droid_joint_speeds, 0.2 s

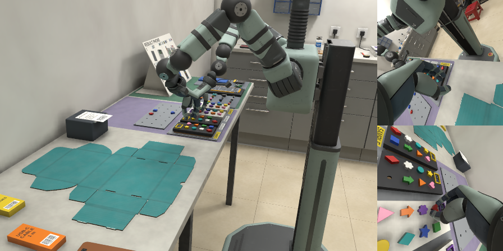R joints 125 25 47 128 26 18 -43, 419 -31 32, 0 1 -100, 70 71 1, 9, tips 12 24 104, 13 53 105, 5 38 54, -8 35 49. L joints 150 18 -23 106 -41 -66 -115, 373 286 115, -1 0 -100, 51 86 0, 21, tips 12 -23 105, 20 -56 105, 5 -56 106, -8 -34 55. Torso joints 686. Base. Camera 48 1477 557, 25 -90 -36, -96 -28 4

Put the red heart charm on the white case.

[0.01, -0.01, 0.01, 0.00, 0.01, 0.00, 0.02, 0.88, -0.001, -0.006, 0.001, 0.000, 0.006, 0.001, 0.000, 0.000, 0.000, 0.000, 0.000, 0.000, 0.00, 0.00, 0.00, 0.00, 0.00, 0.00, 0.00, 0.74, 0.000, 0.000, 0.000, 0.000, 0.000, 0.000, 0.000, 0.000, 0.000, 0.000, 0.000, 0.000, 0.000, 0.000, 0.000, 0.00]
